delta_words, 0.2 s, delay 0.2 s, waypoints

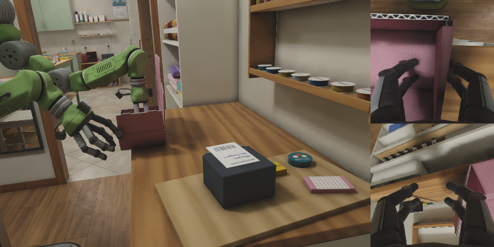R -228 292 705, 70 71 0, 9 -9 99, 55, tips 18 -36 146, 18 36 147, -18 34 146, -18 -35 146. L -187 337 1025, 1 100 -2, -18 3 98, 56, tips 18 36 147, 18 -36 146, -18 -36 147, -18 35 146. Base. Camera 1193, -2 32 95, 100 6 0

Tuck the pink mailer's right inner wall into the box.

R left 6 up 19 away 51 tipaway 6 ccw 7 tipleft 11 close 1t500500500i500500500m500502500r500500500 L left 3 down 13 near 1 tipaway 1 open 10t500500500i500490502m500493501r500500500 B500500500
